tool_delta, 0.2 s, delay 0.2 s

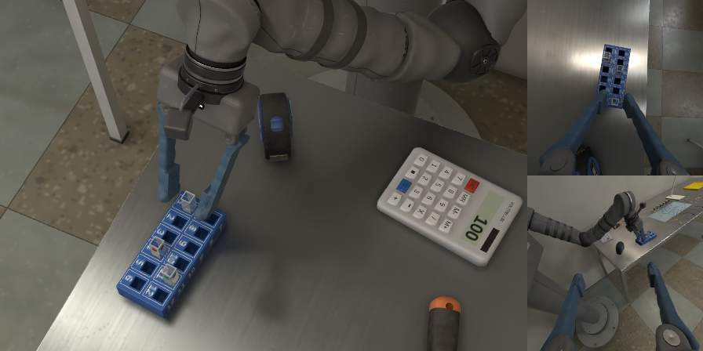R -185 662 905, 51 49 -71, -82 3 -57, 124. L -95 882 482, -21 90 -38, -87 0 49, 32. Camera 934, -1 87 50, 100 1 0

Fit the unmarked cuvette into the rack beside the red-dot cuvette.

R500500500 L498500503500500500468
